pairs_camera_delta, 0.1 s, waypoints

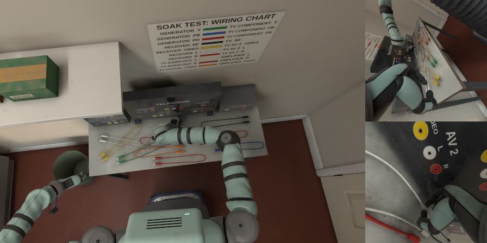R -10 21 1233, 41 28 87, 15 -96 25, 2, tips 14 29 90, 15 49 92, 6 37 53. L -461 242 1068, -17 -10 98, -91 39 -11, 9, tips 15 -24 91, 15 -55 91, 5 -36 62. Base. Camera 1218, 0 -28 -96

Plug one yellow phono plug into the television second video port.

R: position x=+11 y=-1 z=+3 rotation rx=-0.5 ry=-1.3 rz=-4.8 grip=-2 thumb thumb_x=+1 thumb_y=+4 thumb_z=-1 index index_x=+0 index_y=-4 index_z=-1 middle middle_x=+0 middle_y=+0 middle_z=+1 | L: position x=+0 y=+0 z=+0 rotation rx=-0.2 ry=+0.0 rz=-0.8 grip=+1 thumb thumb_x=+0 thumb_y=+0 thumb_z=+0 index index_x=+0 index_y=+0 index_z=+0 middle middle_x=+0 middle_y=+0 middle_z=+0 | base forward=+1 left=-1 turn_left=+0.0
